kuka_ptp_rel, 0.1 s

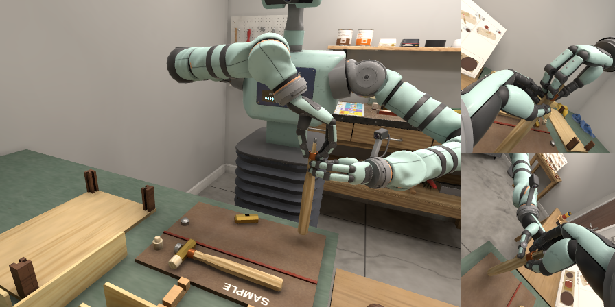R joints 97 19 -68 73 122 -69 -7, 461 164 1078, 5 3 -100, -9 100 3, 11, tips 11 26 105, 20 51 105, 5 50 106. L joints 16 65 -29 117 13 11 127, 461 170 1052, 10 -100 -1, -99 -10 -10, 10, tips 14 -29 105, 19 -52 105, 5 -50 105. Torso joints 279. Base. Camera 993 224 1260, -85 -39 -35, -42 91 3

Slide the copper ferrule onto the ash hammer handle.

R: GRIP(0.0)
L: GRIP(0.0)
